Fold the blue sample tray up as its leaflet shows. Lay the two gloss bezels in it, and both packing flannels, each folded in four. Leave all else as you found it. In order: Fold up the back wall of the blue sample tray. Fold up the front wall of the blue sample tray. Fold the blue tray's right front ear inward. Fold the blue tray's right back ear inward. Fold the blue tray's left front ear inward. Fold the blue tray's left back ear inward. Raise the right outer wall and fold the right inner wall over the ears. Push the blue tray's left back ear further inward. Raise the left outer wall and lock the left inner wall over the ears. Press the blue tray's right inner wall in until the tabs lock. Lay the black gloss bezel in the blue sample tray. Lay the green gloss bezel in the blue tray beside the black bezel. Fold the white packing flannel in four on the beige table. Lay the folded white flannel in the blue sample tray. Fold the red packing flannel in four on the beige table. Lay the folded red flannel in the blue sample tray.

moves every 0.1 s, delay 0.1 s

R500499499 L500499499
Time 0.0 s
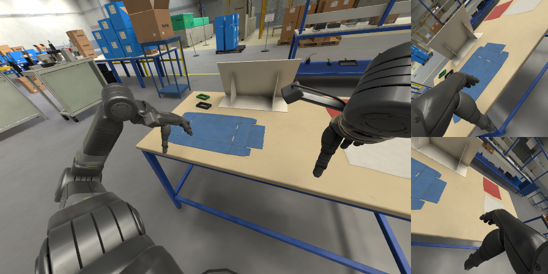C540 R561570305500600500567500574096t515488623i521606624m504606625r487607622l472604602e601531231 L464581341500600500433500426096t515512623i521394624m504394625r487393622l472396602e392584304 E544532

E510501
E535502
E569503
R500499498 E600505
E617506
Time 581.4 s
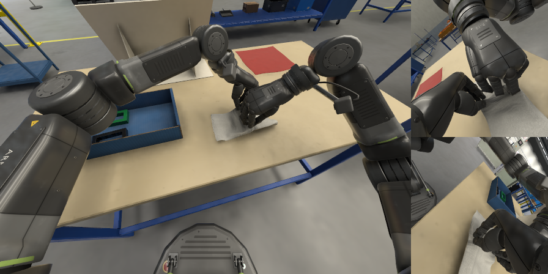C555 R534581318493599512403495477000t514536625i521548625m506552627r487547622l472549609e608575276 L530582338506600492403504478000t515464625i521450626m504450626r488453621l473451609e438547298 E500539

R499468500 L498469499e504483498
R498468500 L498468500e505482498
R497468500 L497468500e506482498
R496469500 L496469500
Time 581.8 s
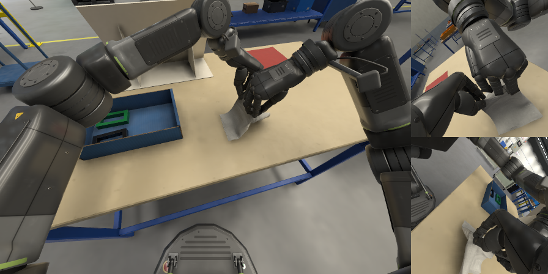C555 R534569319493599512403495477000t514536625i521548625m506552627r487547622l472549609e606569280 L530570339506600493403504477000t515464625i521450626m504450626r488453621l473451609e440540297 E500539

R493469502500499499500 L493469502500500499500
R489470503 L489471503500499499500
R484476505501498498500 L483475505501499498500
R480481506501498498500 L478481506501498498500
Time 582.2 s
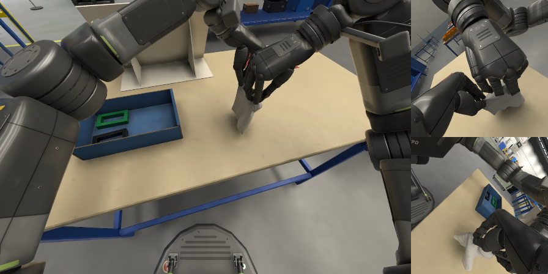C555 R531558320493599512403496477000t514536625i521548625m506552627r487547622l472549609e601562285 L527559340507600493403505477000t515464625i521450626m504450626r488453621l473451609e440535296 E500539

R475488507501498497500 L473487507501498498500
R472491508 L472491507500499498500
R475495507501499498500 L474495507500499498500e481501497
R480497506 L479497505500499498500
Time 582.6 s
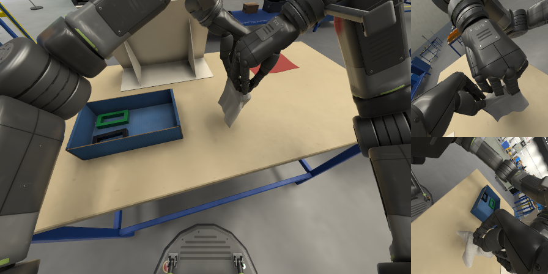C555 R523554323496599513403499474000t514536625i521548625m506552627r487547622l472549609e593557291 L518554343510599494403508475000t515464625i521450626m504450626r488453621l473451609e434534296 E500539

R488498502 L488498502
R495499500
hold
L500500499
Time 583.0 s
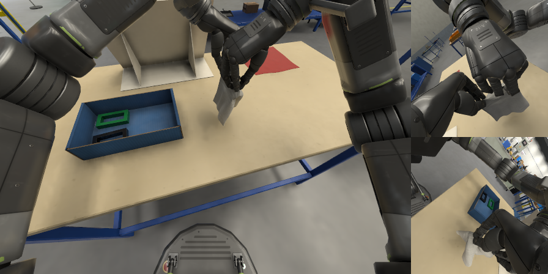C555 R519553324497599513403500474000t514536625i521548625m506552627r487547622l472549609e589555293 L514553344511599494404509474000t515464625i521450626m504450626r488453621l473451609e430533295 E500539

hold
R500499499500500499500
hold
hold
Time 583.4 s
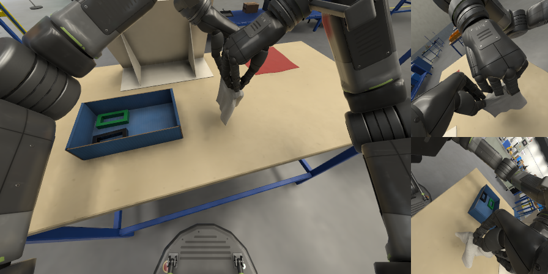C555 R519553324497599513403501474000t514536625i521548625m506552627r487547622l472549609e589555293 L514554344511599494404509474000t515464625i521450626m504450626r488453621l473451609e430533295 E500539

R499499499
hold
hold
hold
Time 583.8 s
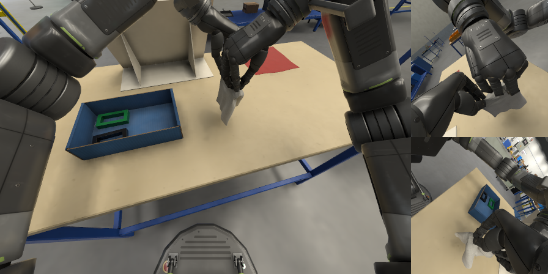C555 R519553324497599513403501474000t514536625i521548625m506552627r487547622l472549609e588555293 L514554344511599494404509474000t515464625i521450626m504450626r488453621l473451609e430533295 E500539

hold
hold
hold
hold
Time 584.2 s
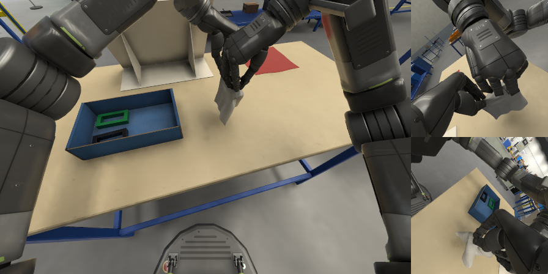C555 R519553324497599513403501474000t514536625i521548625m506552627r487547622l472549609e588555293 L514554344511599494404509474000t515464625i521450626m504450626r488453621l473451609e430533295 E500539

hold
hold
hold
hold
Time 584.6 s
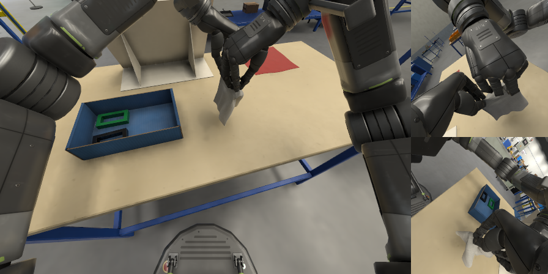C555 R519553324497599513403501474000t514536625i521548625m506552627r487547622l472549609e588555293 L514554344511599494404509474000t515464625i521450626m504450626r488453621l473451609e430533295 E500539

hold
hold
hold
hold
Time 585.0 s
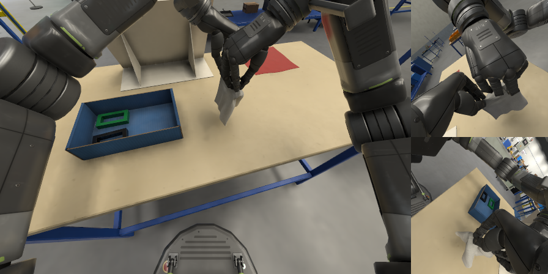C555 R519553324497599513403501474000t514536625i521548625m506552627r487547622l472549609e588555293 L514554344511599494404509474000t515464625i521450626m504450626r488453621l473451609e430533295 E500539

hold
hold
hold
R498499499 L498498499
R493498499 L492497500501500499500
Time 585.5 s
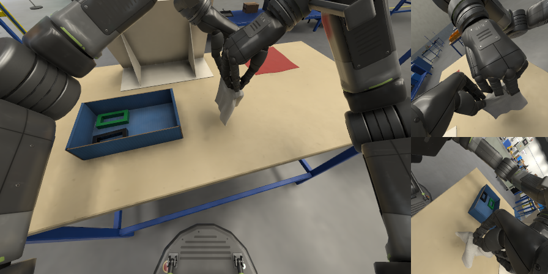C555 R519553324497599513403501474000t514536625i521548625m506552627r487547622l472549609e588555293 L514554344511599494404509474000t515464625i521450626m504450626r488453621l473451609e430533295 E500539

R486498500501500498500 L485496500501500498500
R479497500 L478497500501500498500
R475497500501499497500 L475497500501500498500
R474498500 L473498500501499498500
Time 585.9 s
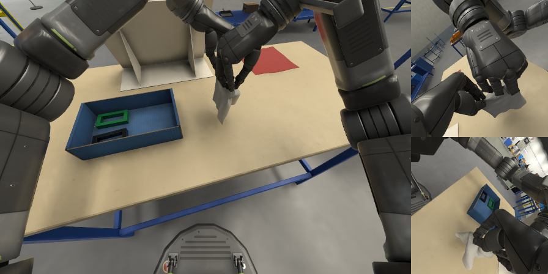C555 R514553324499599514404503474000t514536625i521548625m506552627r487547622l472549609e585554294 L509553344513599495404511474000t515464625i521450626m504450626r488453621l473451609e426534294 E500539

R474499499501499498500e481491506 L473499499500499498500
R474499498501499498500 L473499498500499498500
R474498497 L474499497500500498500
R474500496501500498500 L474499496501500498500
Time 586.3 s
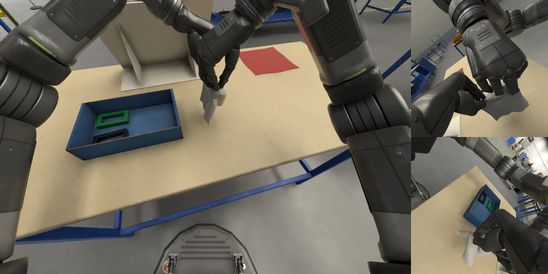C555 R505553325502599515404506473000t514536625i521548625m506552627r487547622l472549609e578551297 L500553344515599496405514473000t514464625i521450626m504450626r488453621l473451609e417537292 E500539

R475500496501500497500 L474500496500499497500
R475501495501499497500e483489504 L474500495501499497500e476506490
R475501494501499497500e486485502 L475501494501499497500
R475502494501499498500e485487502 L475502494501500498500
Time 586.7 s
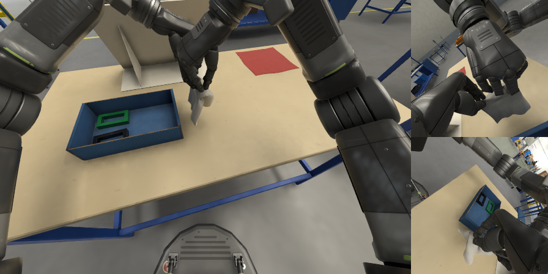C555 R495553323505599516404509472000t514536625i521548625m506552627r487547622l472549609e571548298 L490553343519598497405518472000t514464625i521450626m504450626r488453621l473451609e408540288 E500539

R476501494501499498500 L476502494500500497500
R476503494500499498500 L475504494500499497500
R476504494500500497500 L475504494500499497500
R476504494501500497500 L475503494501500497500
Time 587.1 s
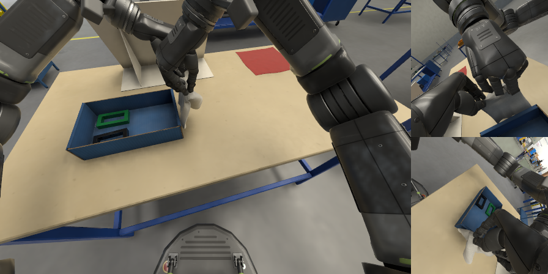C555 R486554321508598516405513471000t514536625i521548625m506552627r487547622l472549609e564544299 L480555341523597498406521472000t514464625i521450626m504450626r488453621l473451609e400543284 E500539

R476504493502500497500 L476504494
R477506494501500498500 L477505494501500498500
R477507494501500498500 L477507494501500497500
R477508494501500498500 L477508494501500497500
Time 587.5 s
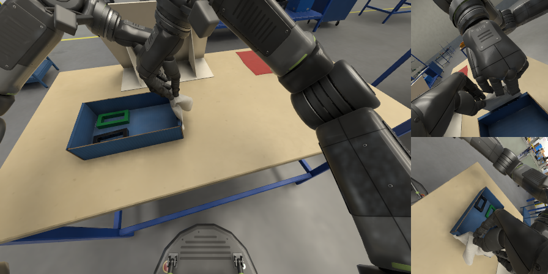C555 R476557319512598518406517471000t514536625i521548625m506552627r487547622l472549609e556542299 L471556339526597499407525472000t514464625i521450626m504450626r488453621l473451609e393547279 E500539

R477508493501500497500e482492498 L477509494500500497500e484508486
R478509494501500497500e485487497 L478509494500500498500
R479510494e486485497 L479510494500500498500
R479512494501500498500e485487496 L479511494501500498500
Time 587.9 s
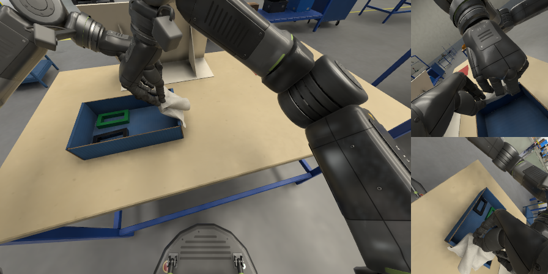C555 R468560317516597518406521472000t514536625i521548625m506552627r487547622l472549609e549539298 L462560337530595500408529472000t514464625i521450626m504450626r488453621l473451609e386550273 E500539

R480513494501500498500e484488496 L479513494501500497500
R480513494501500498500e482490496 L480514494
R481513494501500498500e484490495 L481514494500500498500
R481515494e483491495 L481514495
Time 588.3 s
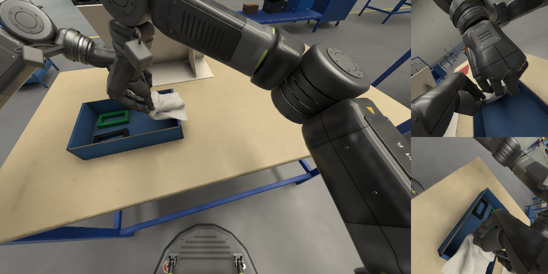C555 R459565315519596519407524472000t514536625i521548625m506552627r487547622l472549609e543535297 L454565335533594501409532473000t514464625i521450626m504450626r488453621l473451609e381554267 E500539

R482515494500500499500e483493495 L481515495501500498500
R483517494500500499500e483495495 L483516494
R484517495501500499500e482499496 L483517494
R484517494e484503496 L484517495500500499500
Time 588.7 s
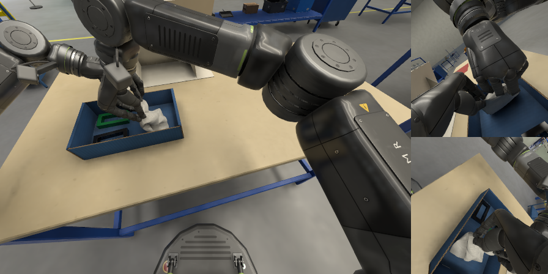C555 R452572313521596520408526472000t514536625i521548625m506552627r487547622l472549609e537531295 L446572333535594502410534473000t514464625i521450626m504450626r488453621l473451609e378557261 E500539

R485518494 L485518495
R486519495500500500500 L485519495
R487519495 L487519495
R489515496 L489516496
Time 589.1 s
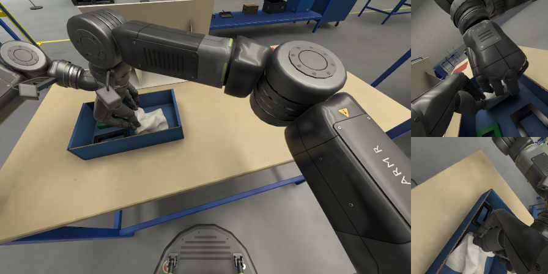C555 R446580312522595520408527472000t514536625i521548625m506552627r487547622l472549609e532534294 L440579332536593502411535473000t514464625i521450626m504450626r488453621l473451609e375559257 E500539

R492511496 L492511497
R497506498
L500501499
hold
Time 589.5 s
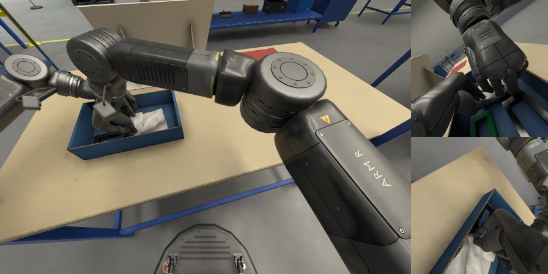C555 R442585311522595520408527472000t514536625i521548625m506552627r487547622l472549609e529537293 L437584331536593501411535473000t514464625i521450626m504450626r488453621l473451609e374561254 E500539

hold
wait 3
R503499499 L502498499
L503498499
hold
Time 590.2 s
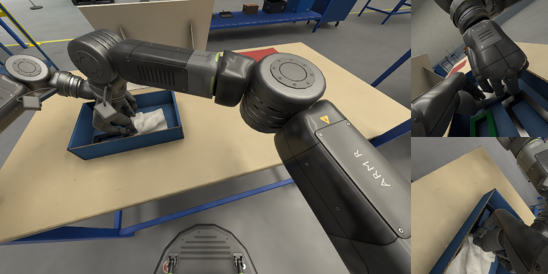C555 R443585311522595520408527472000t514536625i521548625m506552627r487547622l472549609e529537294 L437585331536593501410535473000t514464625i521450626m504450626r488453621l473451609e374561254 E500539

hold
hold
R501497498t504533485 L500498499
Rt503524490i499492496m498493495r500505500l499505501 L501497499t503478491i499510495m501503497r499495501l499496501
R501496499t502506496i500509501m498506497r499515501l499511501 L501496499t501496497i501493500m500492499r499485501l499487501
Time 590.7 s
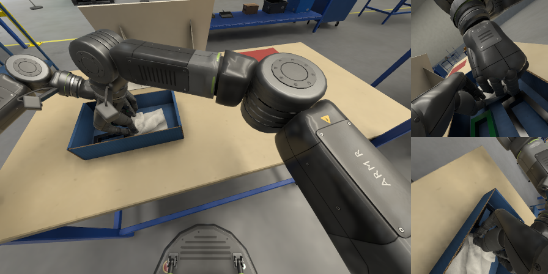C555 R443585311522595520408527472000t514536625i521548625m506552627r487547622l472549609e529537294 L437585331536593501410535473000t514464625i521450626m504450626r488453621l473451609e374561254 E500539

R501496499t501492499i500516501m499514499r500517500l500520501 L501495499t501508499i501486500m500484500r500483500l500482500
R501496499t501489500i500519501m500514500r501511500l500515500 Lt500512500i501483500m500485500r501489499
R501496499t500488501i500512499m500510500r501507499l501507499 L501496499i500488499r501492500l500492499
R501496499i500504499l501502499 L501496499t500505501i500496500m500497500r500496500l500497499
